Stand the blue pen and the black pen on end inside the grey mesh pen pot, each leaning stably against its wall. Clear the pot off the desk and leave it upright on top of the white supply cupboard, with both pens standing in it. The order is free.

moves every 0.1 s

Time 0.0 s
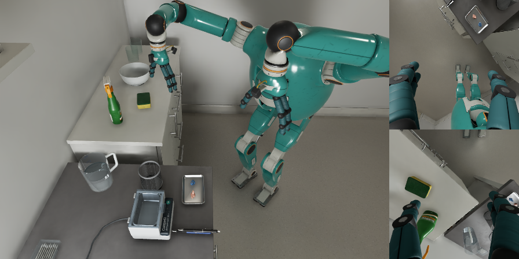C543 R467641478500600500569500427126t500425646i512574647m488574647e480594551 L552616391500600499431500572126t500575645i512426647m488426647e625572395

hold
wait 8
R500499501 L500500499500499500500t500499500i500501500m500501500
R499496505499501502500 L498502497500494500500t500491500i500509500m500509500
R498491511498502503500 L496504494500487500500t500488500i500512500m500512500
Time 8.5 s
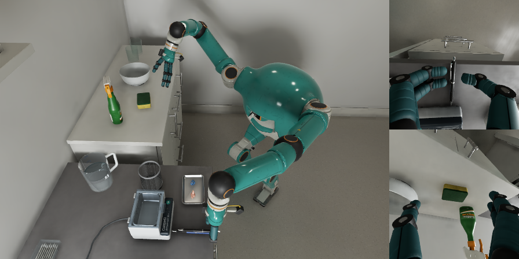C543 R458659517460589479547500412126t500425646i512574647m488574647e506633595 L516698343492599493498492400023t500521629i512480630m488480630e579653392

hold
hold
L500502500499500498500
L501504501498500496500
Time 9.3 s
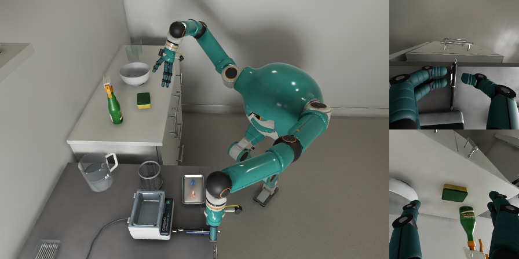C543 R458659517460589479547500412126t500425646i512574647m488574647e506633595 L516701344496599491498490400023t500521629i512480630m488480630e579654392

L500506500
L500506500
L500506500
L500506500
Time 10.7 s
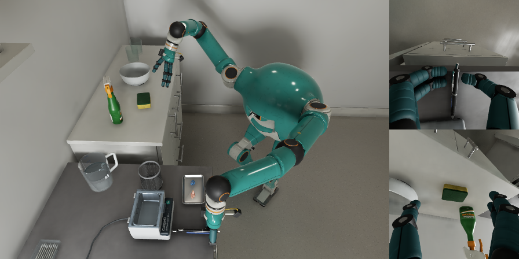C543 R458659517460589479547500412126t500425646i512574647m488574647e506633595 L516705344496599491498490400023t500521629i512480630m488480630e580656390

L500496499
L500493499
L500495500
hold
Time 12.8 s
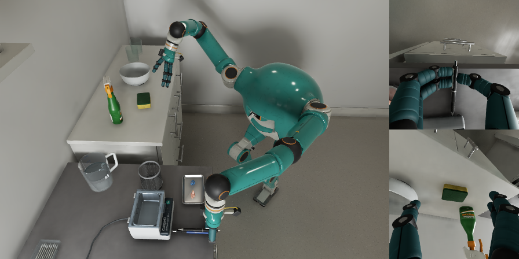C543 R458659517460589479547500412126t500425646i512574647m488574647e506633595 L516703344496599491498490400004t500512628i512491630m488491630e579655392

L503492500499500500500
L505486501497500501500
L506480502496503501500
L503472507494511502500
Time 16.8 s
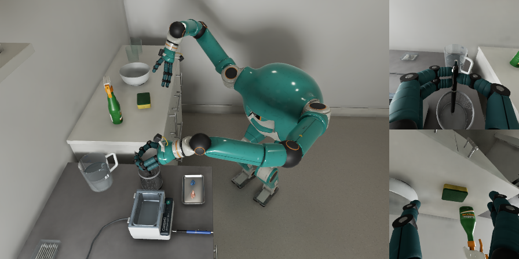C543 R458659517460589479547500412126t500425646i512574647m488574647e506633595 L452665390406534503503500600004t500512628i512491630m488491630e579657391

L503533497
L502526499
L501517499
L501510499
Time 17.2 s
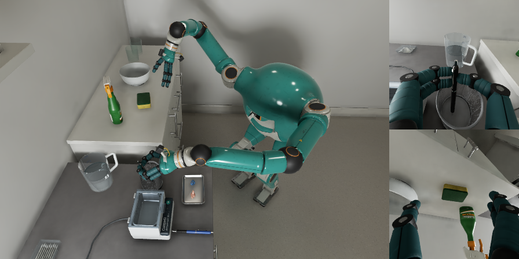C543 R458659517460589479547500412126t500425646i512574647m488574647e506633595 L452676389406534503504500600004t500512628i512491630m488491630e581663389

L500504500
hold
hold
Lt500493496i500507496m500507496
L500500500t500498499i500502499m500502499
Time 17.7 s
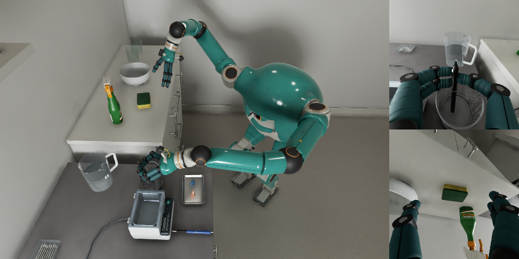C543 R458659517460589479547500412126t500425646i512574647m488574647e506633595 L452676389406534503504500600004t500512629i512491630m488491630e581664388

Lt500501500i500499500m500499500
Lt500502500i500498500m500498500
Lt500503500i500497500m500497500
Lt500504500i500496500m500496500
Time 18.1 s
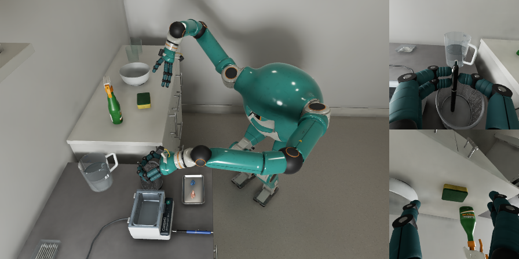C543 R458659517460589479547500412126t500425646i512574647m488574647e506633595 L452676389406534503504500600010t500516629i512488630m488488630e581664388

Lt500507500i500491500m500492500
Lt500505500m500493500
hold
hold
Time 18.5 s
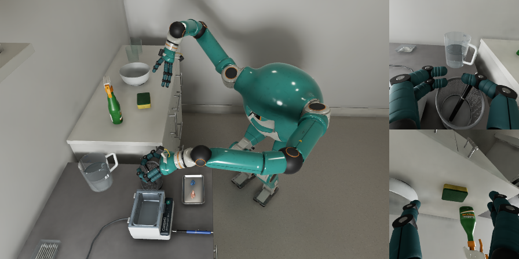C543 R458659517460589479547500412126t500425646i512574647m488574647e506633595 L452676389406534503504500600024t500521629i512480630m488481630e581664388

Lm500499500
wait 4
L500499500
L501498500500499500500
L503491500
L507483499499499499500
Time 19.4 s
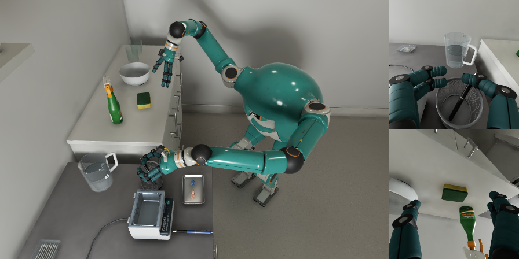C543 R458659517460589479547500412126t500425646i512574647m488574647e506633595 L453675389406534503503500600024t500521629i512480630m488480630e582662388

L514476495497499495500
L523474491495498491500
L533481483493496486500
L541494476492494481500
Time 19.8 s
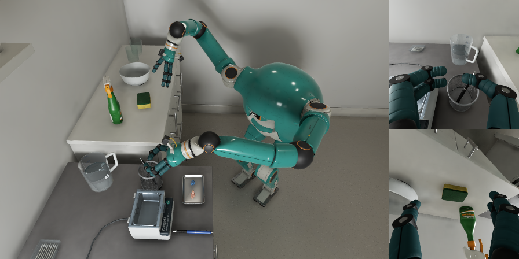C543 R458659517460589479547500412126t500425646i512574647m488574647e506633595 L463665384411546496499507600024t500521629i512480630m488480630e588653386

L544501472492494479500
L543506472493495478500
L542508471494496477500
L542510470496496477500e507484502
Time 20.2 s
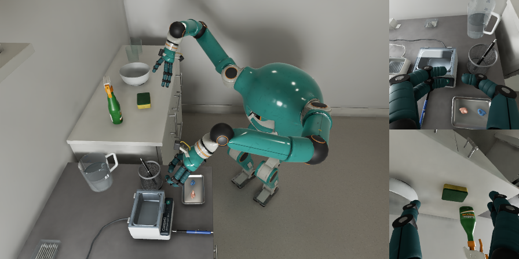C543 R458659517460589479547500412126t500425646i512574647m488574647e506633595 L483668372431571483495518598024t500521629i512480630m488480630e595645384

L540513470498497478500
L539516470500498478500
L537521469502498478500
L533525469503498479500
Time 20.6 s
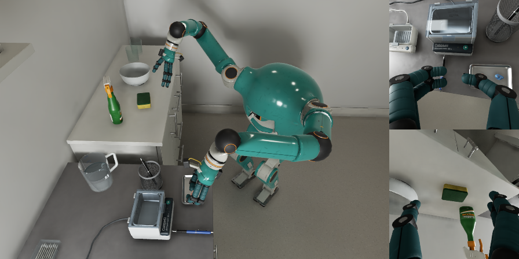C543 R458659517460589479547500412126t500425646i512574647m488574647e506633595 L501675358458589481498519598024t500521629i512480630m488480630e595642385

L525533471504499482500
L518539474505500484500
L511539478504500488500
L506535483503499491500
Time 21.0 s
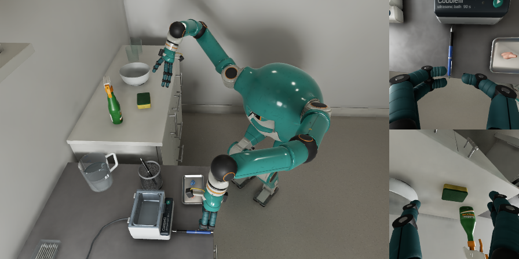C543 R458659517460589479547500412126t500425646i512574647m488574647e506633595 L510691347481597488501512599024t500521629i512480630m488480630e587649388

L503526488503499494500
L502517492502500496500
L501508496
hold
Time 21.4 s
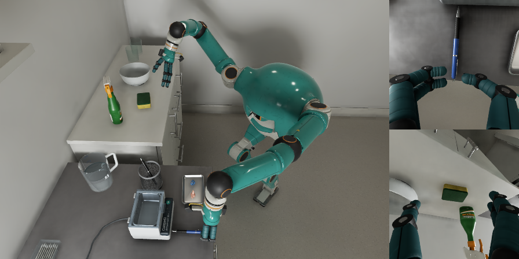C543 R458659517460589479547500412126t500425646i512574647m488574647e506633595 L512699344487599492501509600024t500521629i512480630m488480630e578654392

L500500499
hold
hold
L500501500
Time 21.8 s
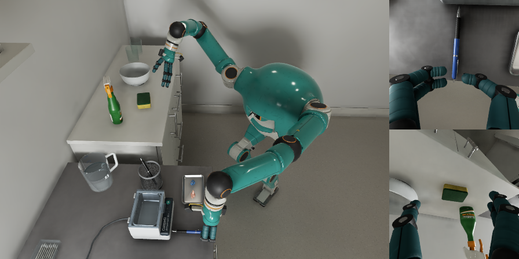C543 R458659517460589479547500412126t500425646i512574647m488574647e506633595 L512699343487599491501509600024t500521629i512480630m488480630e578654392

L500502500
L499504499501500500500
L498506498
L498506499501500501500
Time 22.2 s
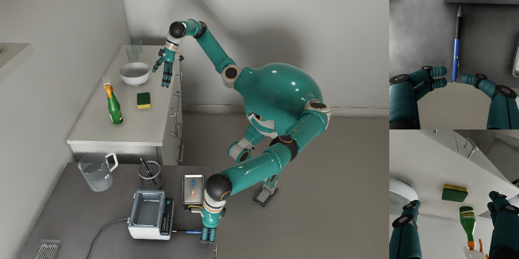C543 R458659517460589479547500412126t500425646i512574647m488574647e506633595 L511701343487599492501508600024t500521629i512480630m488480630e576655394

L500505499501500501500
L500505499
L499505500
L500506500
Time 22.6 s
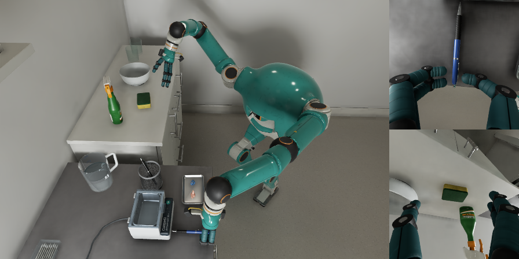C543 R458659517460589479547500412126t500425646i512574647m488574647e506633595 L511704343486599493501507600024t500521629i512480630m488480630e577656393

L501506499
L500506500
L499506501
L500506500
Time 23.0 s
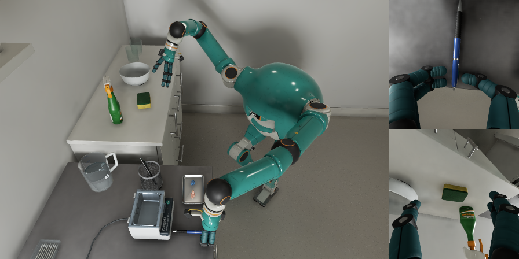C543 R458659517460589479547500412126t500425646i512574647m488574647e506633595 L511706343486599493501507600023t500521628i512480630m488480630e578657392

L500500500t500500501
Lm500499501
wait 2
L500500499
Lt500501501
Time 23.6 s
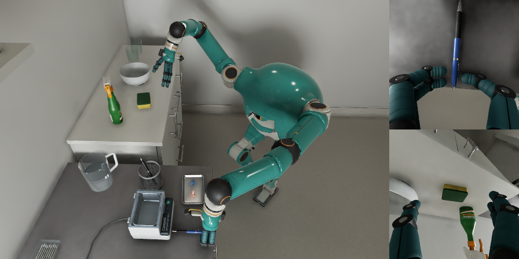C543 R458659517460589479547500412126t500425646i512574647m488574647e506633595 L511705343486599493501507600024t500521629i512480630m488480631e578657392

Lt500495500i500505500m500505500
L500501500
Li500505500m500505500
Lt500497500i500505500m500505500
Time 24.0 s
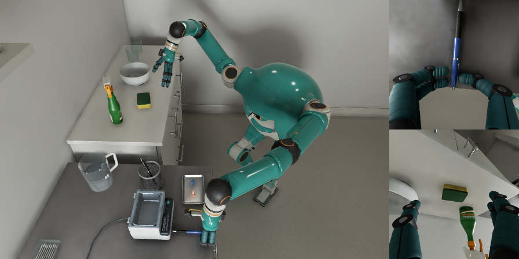C543 R458659517460589479547500412126t500425646i512574647m488574647e506633595 L511705343486599493501507600016t500517629i512484630m488484630e578657392

Li500505500m500505500
L500501500t500497500i500505500m500505500
Lt500497500i500505500m500505500
Lt500501500i500502500m500499500
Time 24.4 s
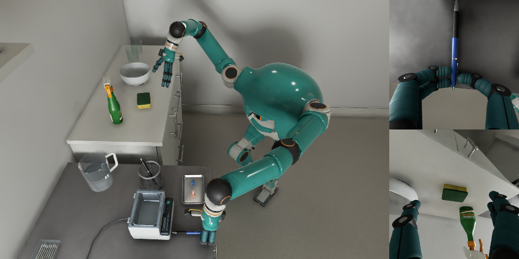C543 R458659517460589479547500412126t500425646i512574647m488574647e506633595 L511705343486599493501507600008t500514630i512489631m488489630e578657392

Lt500498498i500502499m500502499
Lt500493496i500505497m500505497
Lt500489493i500508495m500509495
Lt500490494m500508496
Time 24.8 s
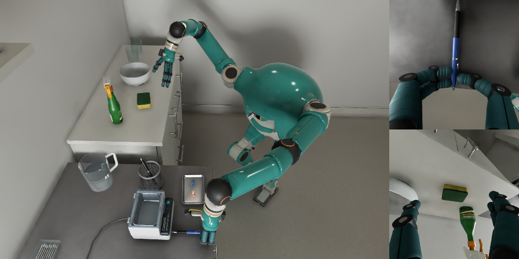C543 R458659517460589479547500412126t500425646i512574647m488574647e506633595 L511706343486599493501507600006t500513628i512490630m488490630e578657392

L500501500t500490495i500509495m500509496
Li500510495
Lt500492497
L499502499i500510494m500510495
